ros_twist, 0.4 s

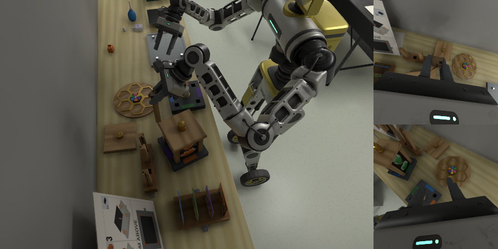R 514 -147 257, 46 54 -71, 77 -64 0, 54. L 574 195 353, 68 2 -73, 4 -100 0, 20. Base. Camera 543 707 972, -8 -53 -84, -99 16 -1

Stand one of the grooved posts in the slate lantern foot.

right_twist: {linear: {x: 0.000, y: 0.000, z: 0.000}, angular: {x: 0.00, y: 0.00, z: 0.00}}
right_gripper: {position: 0.054}
left_twist: {linear: {x: -0.115, y: -0.191, z: -0.038}, angular: {x: 0.00, y: 0.01, z: 0.00}}
left_gripper: {position: 0.000}
cmd_vel: {linear: {x: 0.000, y: 0.000}, angular: {z: 0.000}}
